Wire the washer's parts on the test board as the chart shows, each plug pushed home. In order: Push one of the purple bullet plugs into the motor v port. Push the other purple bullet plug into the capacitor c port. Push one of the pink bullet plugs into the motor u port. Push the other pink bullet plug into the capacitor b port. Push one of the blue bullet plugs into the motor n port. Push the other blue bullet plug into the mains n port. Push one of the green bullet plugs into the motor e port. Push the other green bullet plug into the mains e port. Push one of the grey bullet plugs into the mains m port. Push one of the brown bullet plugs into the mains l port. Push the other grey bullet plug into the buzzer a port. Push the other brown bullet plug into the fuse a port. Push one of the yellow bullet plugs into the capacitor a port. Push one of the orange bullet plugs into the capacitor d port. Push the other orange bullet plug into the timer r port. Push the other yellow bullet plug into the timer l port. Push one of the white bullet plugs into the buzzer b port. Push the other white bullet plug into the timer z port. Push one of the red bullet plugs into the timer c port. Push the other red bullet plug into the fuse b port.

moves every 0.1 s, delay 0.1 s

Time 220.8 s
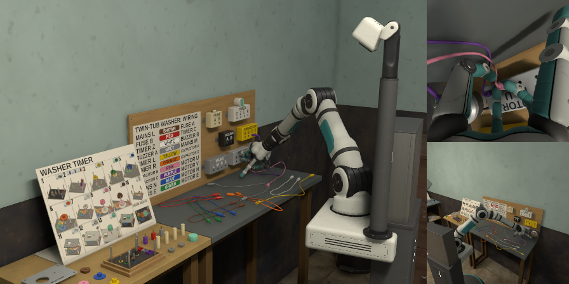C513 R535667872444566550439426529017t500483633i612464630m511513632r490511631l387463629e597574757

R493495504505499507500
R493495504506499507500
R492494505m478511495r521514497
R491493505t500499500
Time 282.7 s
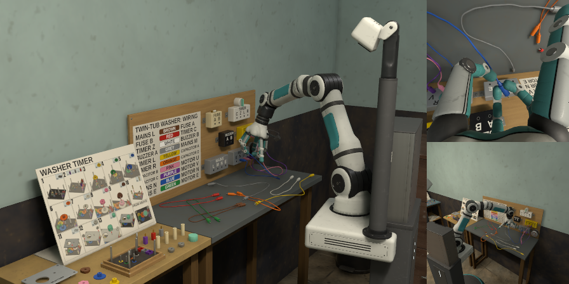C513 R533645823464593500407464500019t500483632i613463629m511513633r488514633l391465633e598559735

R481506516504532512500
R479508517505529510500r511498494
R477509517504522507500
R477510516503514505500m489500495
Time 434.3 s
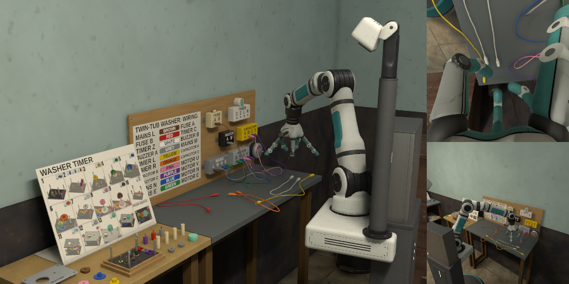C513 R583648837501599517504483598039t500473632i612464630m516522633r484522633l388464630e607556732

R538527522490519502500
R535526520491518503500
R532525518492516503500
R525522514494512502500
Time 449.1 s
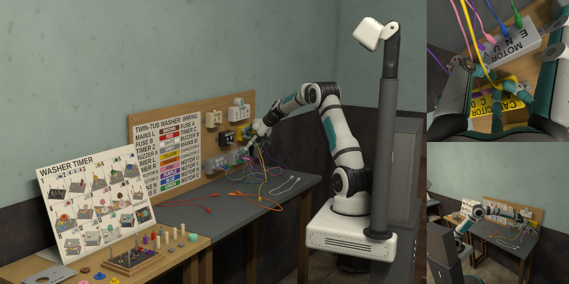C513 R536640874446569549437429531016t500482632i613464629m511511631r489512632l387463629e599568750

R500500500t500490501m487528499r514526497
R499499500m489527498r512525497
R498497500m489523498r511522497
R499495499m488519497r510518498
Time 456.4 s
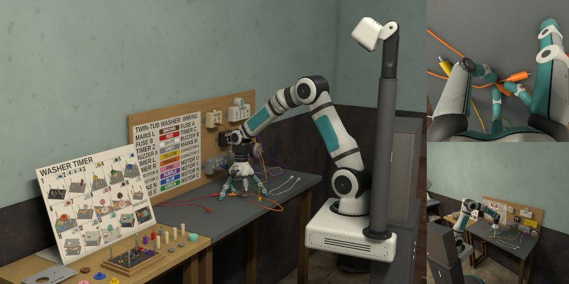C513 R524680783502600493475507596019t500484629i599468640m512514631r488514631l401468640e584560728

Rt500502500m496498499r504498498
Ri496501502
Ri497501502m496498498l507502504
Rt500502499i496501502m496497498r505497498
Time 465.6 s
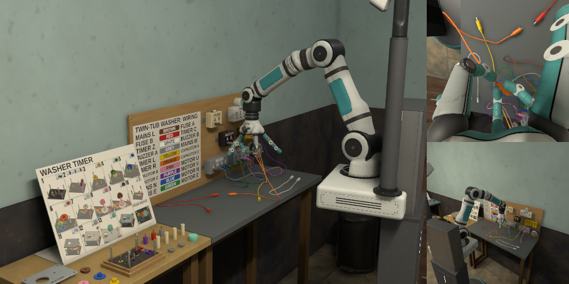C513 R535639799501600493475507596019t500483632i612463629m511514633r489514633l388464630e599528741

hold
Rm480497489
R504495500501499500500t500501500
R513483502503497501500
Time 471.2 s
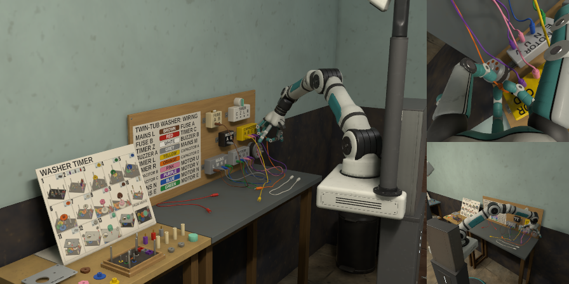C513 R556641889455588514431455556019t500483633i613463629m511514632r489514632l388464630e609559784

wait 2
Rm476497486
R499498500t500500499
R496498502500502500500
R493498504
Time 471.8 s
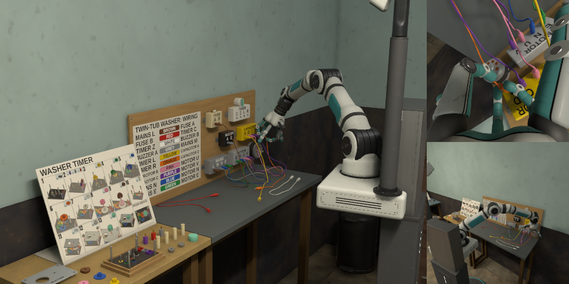C513 R556641889455588514431455556019t500483633i613463629m511514632r490514632l388464630e609559785

R492498504
R494498503501501500500
R497497502t500501500
R498496501502500502500
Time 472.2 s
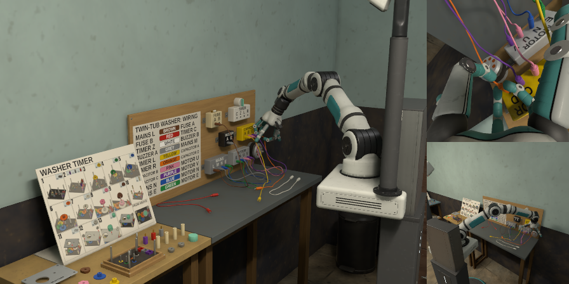C513 R553641891455588515432455558019t500482632i613463629m511514632r490514632l388464630e607562786

R497496501504500504500
R497495501505501505500r525499487
R495495501507501507500m476499487
R495495502508501508500r525500488
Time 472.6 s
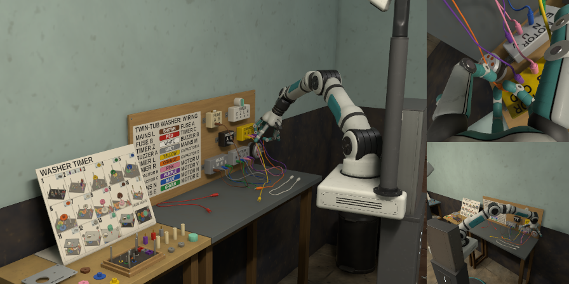C513 R552641892450584520435449556017t500483632i613463629m510512632r489513632l388464630e609558784

R496495502506501505500
Rm476501488
Rm476502489r526503489
Rm476503489
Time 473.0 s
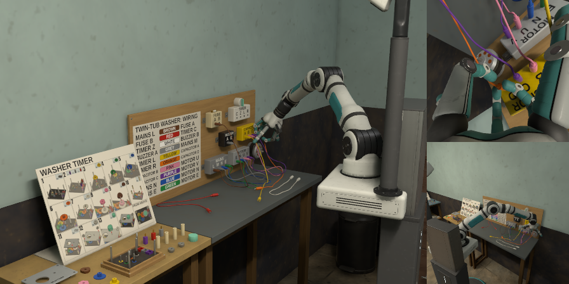C513 R551641892446580525439442553015t500483632i613463629m510511631r489511631l388464630e609557783

Rm476504489r526504489
R497495501502500502500m476505489
R494495501506500505500m476505490r527505490
R493495502508500508500m475506490r527506490
R493496503508501508500m475507491r527507491
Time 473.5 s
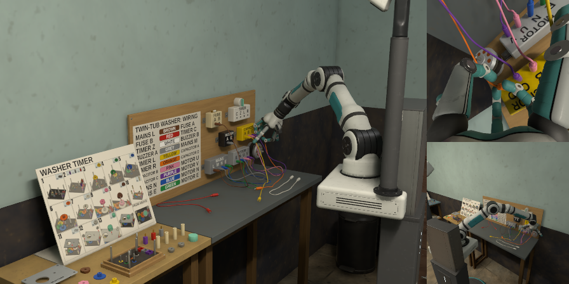C513 R550640893442576529441436550015t500483632i613463629m510510630r489510630l388464630e610555782

R493496504507501507500m475508491r526508492
R493496503m475509492r526509493
R493496503m475510493r525510494
R492496503m475511494r525511495
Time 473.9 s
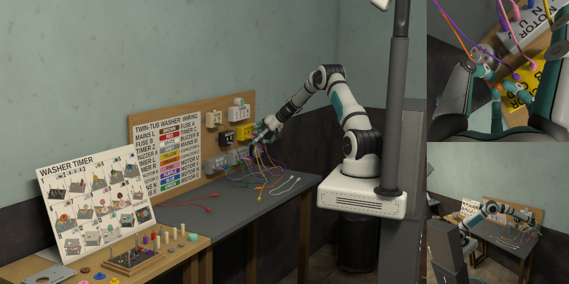C513 R550641893437570535447429547013t500483632i613463629m511509629r490508629l388464630e611554782

R492497503r524512495
R494498502501500500500m476512494r524512495
R494499502m476513495r524513496
Rm476513496r524514497
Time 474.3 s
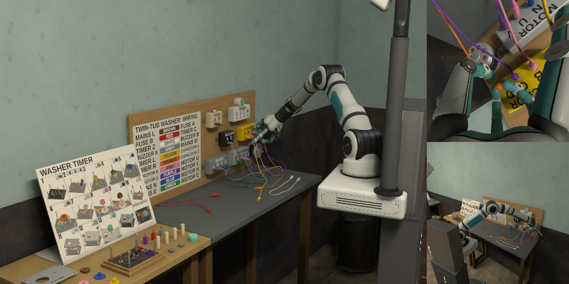C513 R549641894437569535447429546014t500483632i613463629m511509630r490509630l388464630e610555782

Rm476514496r523515497
Rm476514497r523515498
Rm476514497r523516498
R495498501t500497501m478517498r521518499
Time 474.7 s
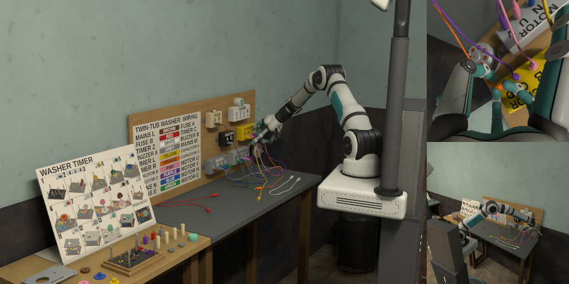C513 R549641894437569535447429546014t500483632i613463629m511510630r490510630l388464630e611555782

R497499500t500494500m481521498r518522499
R499500500t500491500m484525498r515526499
R499500499t500490500m486526497r512527498
R498499500m487523497r511524497
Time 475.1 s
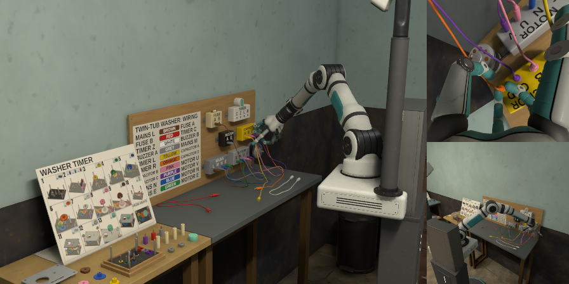C513 R550642893437569535447429546031t500476633i613463629m512521631r490521632l388464630e611554781

R498497501m487520497r512521497
R498495501t500499500m487518498r510517499
R498494501m487515499r509514500
R499494501m488513500r509511500
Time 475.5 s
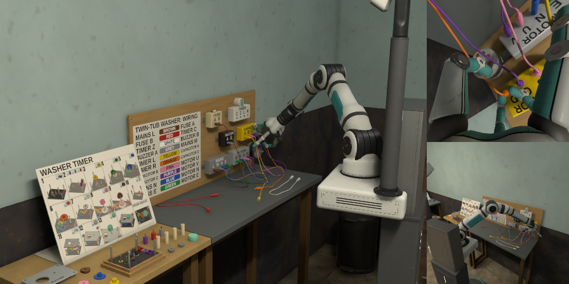C513 R551644892437569535447429546046t500471633i613463629m512529630r488530631l388464630e611554781

R499494501m489511500r509509500
R500494500m490509500r509507500
R502493499m490508500r508506500
R505491497501500500500m491506500r508504500
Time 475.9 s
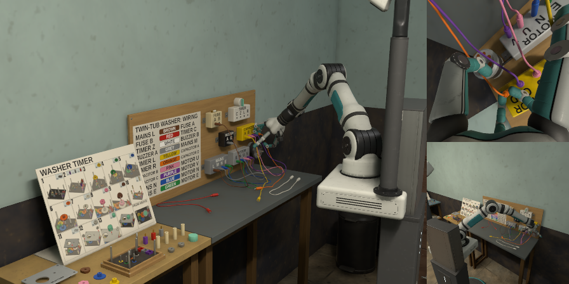C513 R551644891437569535447429546049t500471633i613463629m511532632r488533633l388464630e612553781

R510490494503500499500m492504499r507502499
R515489490505500497500m492501498r508499498
R521488486506500496500m493498496r508496496
R524489483505500496500t500499500m507495502r496496501
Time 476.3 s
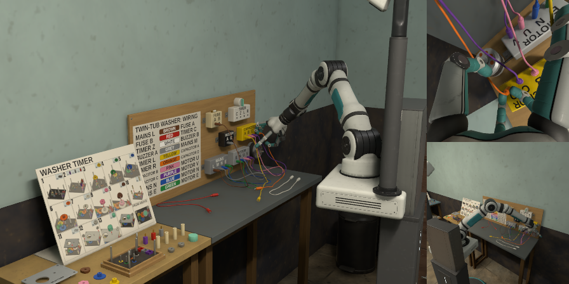C513 R555642889439570537445428543054t500471633i613463629m509537635r489536635l388464630e613549778

R526489482501500495500t500501500m513494503r488495503
R529487479498500494500m512495503r489496503
R530486475496498493500
R529488470495495493500t500501500m503499500
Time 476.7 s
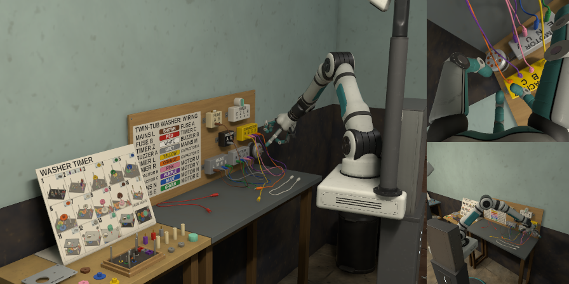C513 R567637882444573539440431541049t500471633i613463629m518530636r482529636l388464630e618540770

R528492465494491493500t500502500i499500501m501499500r499499500
R525496461495487492500t500501500i501500500r499500500
R520500456495482490500t500499500m498497496r501497496
R515503453495478489500m497496496r502496496
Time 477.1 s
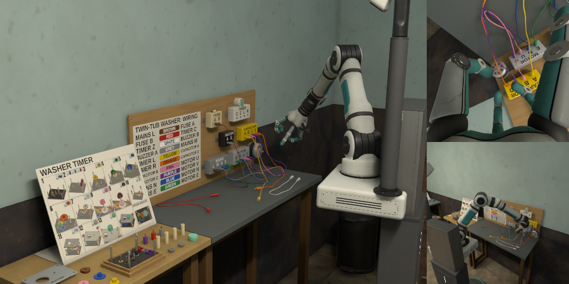C513 R580634865448582526426442535048t500473633i614463629m520528636r480528636l388464630e622532759

R509505453496476488500r503496497
R503507454497474488500i500500499m498497499r503497499
R497510456497473487500
R493512458498473487500t500496501m500499500r500499500
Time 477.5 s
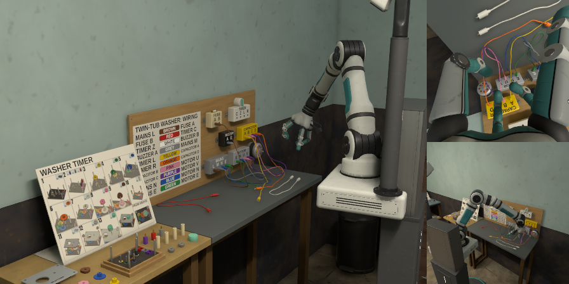C513 R583637845458591505410458507042t500471633i611464631m517524632r483524633l388464630e621529754

R489513460500473487500t500501500i502499498m499499500r500499500
R486514462502473488500i502499498
R483515464503473488500
R480516465504473488500i504499496
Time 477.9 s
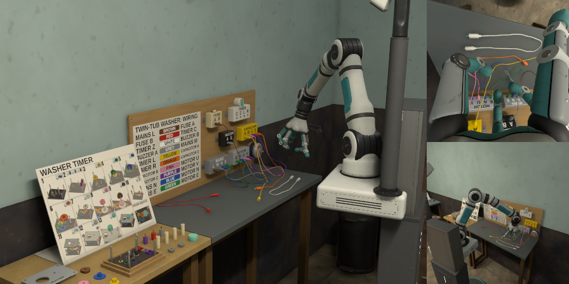C513 R580642829474596494407474474040t500471633i609465633m517523632r483523632l388464630e618528750

R477518467505473489500
R474521469506474491500
R470524473507475492500i502499498
R466526478507477492500
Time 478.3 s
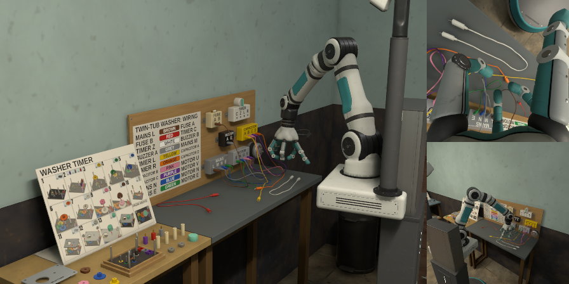C513 R569652814495600496426494433039t500472633i609465633m516522632r483522632l388464630e609527745

R463528486507481494500
R464528494505486496500i504499496
R470525501503492498500
R478518505502496500500
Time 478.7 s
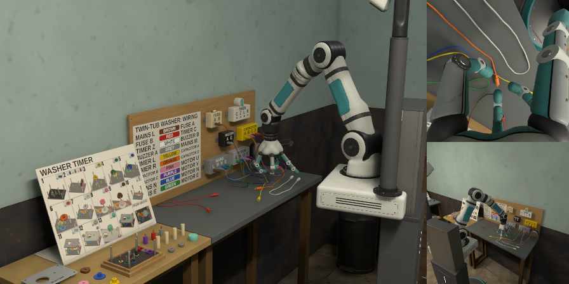C513 R555663809504600504444505417039t500472633i609465633m516522632r483522632l388464630e599531748

R489509504
hold
hold
hold
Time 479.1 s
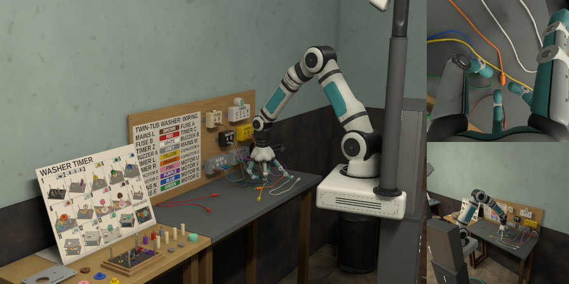C513 R549668810504600506447507415039t500472633i609465633m516522632r483522632l388464630e594535751

hold
R501507500500506500500
R501516500500511500500
R501521499500510500500
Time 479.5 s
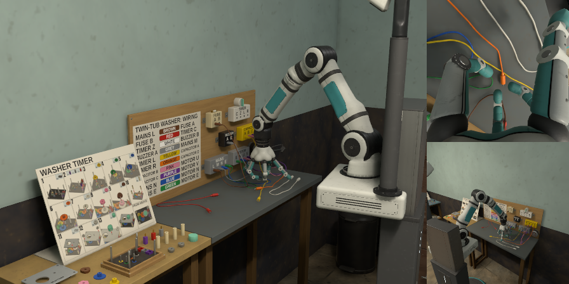C513 R549669810504600506444507417039t500472633i609465633m516522632r483522632l388464630e594535752

R501521499500507501500
R501517499500504500500
R501511500
R501506500
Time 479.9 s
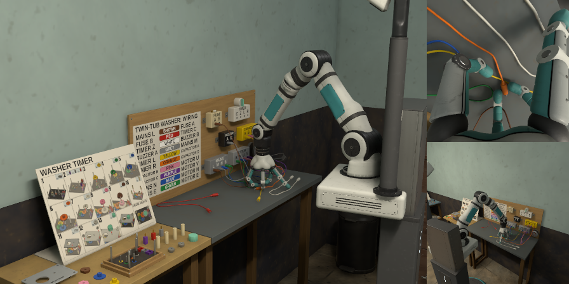C513 R549679810505600505435507424039t500472633i609465633m516522632r483522632l388464630e590540756

R501503500
hold
hold
Rt500502500m499499501r501499501
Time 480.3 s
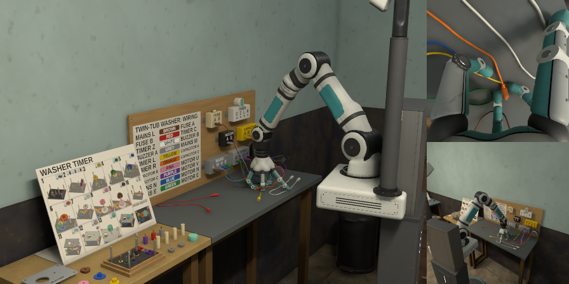C513 R549680810505600505435507424039t500472633i609465633m516522632r483522632l388464630e590541757

Rt500505500m497496501r503496501
Rt500509500m495494501r505494500
Rt500505500m497496500r503496500
Rt500504500m497496500r504496500
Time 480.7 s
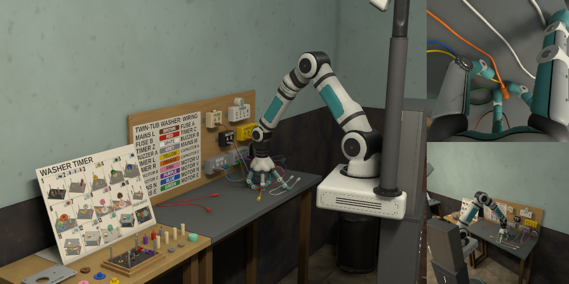C513 R549680810504600505435507424031t500478633i609465633m514519633r486519633l388464630e590541757

Rt500500499m499499499r501499499
Rt500503498i502499498m498498498r502498498l501500500
Rt500505497i499500501m496496497r504496497l504501503
R501500499t500505497i496501503m496496497l506502505
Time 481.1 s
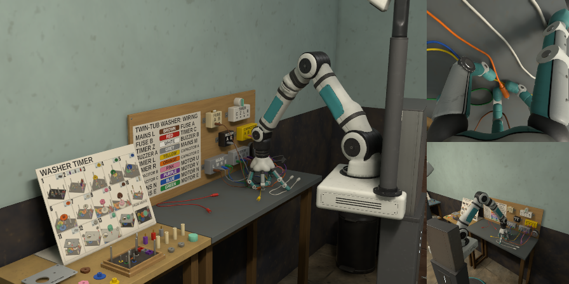C513 R549680810505600505435507424025t500481632i609465633m513517632r487516632l389464631e590541757

Ri495502504l505502504
Rt500502499i494502504m496497498r504498498l504502503
R501498499i494502505
R501496499i494502504l503501502
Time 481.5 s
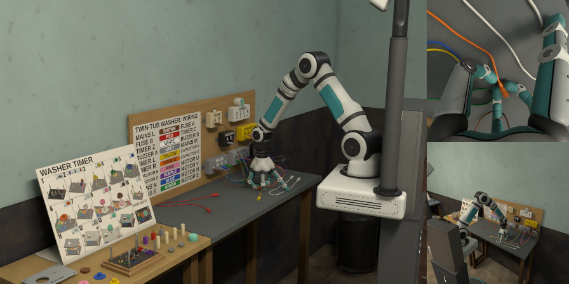C513 R549680810504600505435507424018t500485630i604466636m513514631r488513631l397466638e590540757

R501491499t500502499i494502504r504498498
R501485500
R501480500i495501503
R501478500t500501500i496501502l497499498
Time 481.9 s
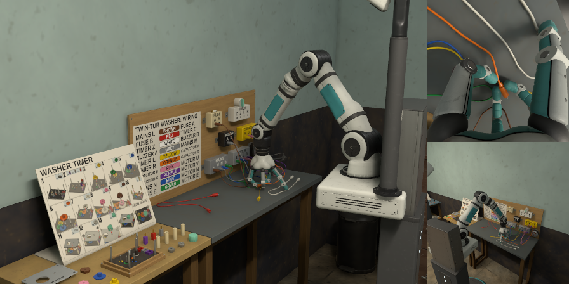C513 R549677810505600505435507424017t500486629i598468641m513513631r488512631l403469642e591539755

R500480500i496501502m495498498r504499499
R500485500t500501500i497501501
R501491500i497501501
Rt500496503i520494486m497501501r502502501l484495487
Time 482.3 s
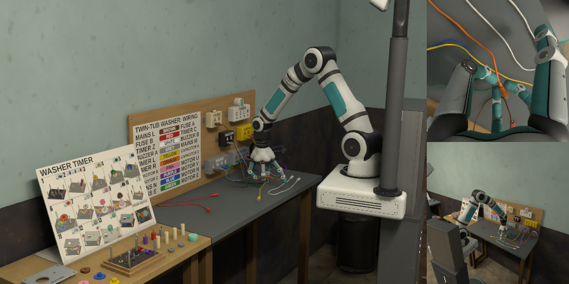C513 R549669810505600505435507424016t500486630i593470643m513513631r488512631l403468642e594535752

Rr503502502
Rt500495503m496501501
Rt500497502m495500500
Rt500499501r504501499
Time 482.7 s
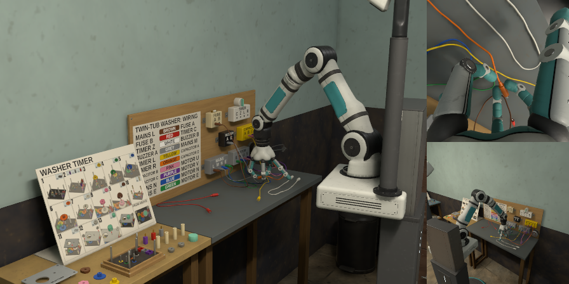C513 R549668810505600505435507424021t500482633i612464630m513515634r488514634l389464631e594535751

Rt500501499m495499498r505500498
Rm494499498
Rm494499497
Rt500501500r506500497
